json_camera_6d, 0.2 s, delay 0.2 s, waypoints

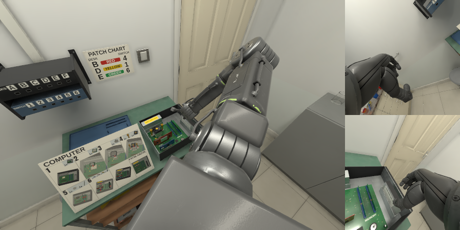R 80 -2 775, -12 53 84, 37 -76 54, 37, tips 13 15 104, 18 64 105, 3 64 105, -11 64 102, -23 67 92. L -564 351 211, -40 53 74, 71 69 -12, 28, tips 13 -11 91, 13 -67 92, 5 -36 62, -8 -34 55, -18 -33 50. Base. Head -60 46. Camera 774, 0 -70 -72
{"right": {"position": [0.080, -0.002, 0.775], "rotation": [-0.923, -0.370, 0.106, 0.367, -0.760, 0.537], "gripper": 0.037, "thumb": [0.013, 0.015, 0.104], "index": [0.018, 0.064, 0.105], "middle": [0.003, 0.064, 0.105], "ring": [-0.011, 0.064, 0.102], "little": [-0.023, 0.067, 0.092]}, "left": {"position": [-0.564, 0.351, 0.211], "rotation": [0.579, -0.482, 0.658, 0.710, 0.694, -0.117], "gripper": 0.028, "thumb": [0.013, -0.011, 0.091], "index": [0.013, -0.067, 0.092], "middle": [0.005, -0.036, 0.062], "ring": [-0.008, -0.034, 0.055], "little": [-0.018, -0.033, 0.050]}, "base": [0.000, 0.000, 0.000], "head": [-1.051, 0.799]}

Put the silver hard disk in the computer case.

{"right": {"position": [0.079, -0.003, 0.771], "rotation": [-0.929, -0.359, 0.088, 0.348, -0.769, 0.537], "gripper": 0.036, "thumb": [0.013, 0.014, 0.104], "index": [0.018, 0.064, 0.105], "middle": [0.003, 0.064, 0.105], "ring": [-0.011, 0.064, 0.102], "little": [-0.024, 0.067, 0.092]}, "left": {"position": [-0.564, 0.350, 0.212], "rotation": [0.583, -0.481, 0.655, 0.707, 0.698, -0.117], "gripper": 0.029, "thumb": [0.013, -0.011, 0.091], "index": [0.013, -0.067, 0.092], "middle": [0.005, -0.036, 0.062], "ring": [-0.008, -0.034, 0.054], "little": [-0.018, -0.033, 0.050]}, "base": [0.000, 0.000, 0.000], "head": [-1.035, 0.799]}
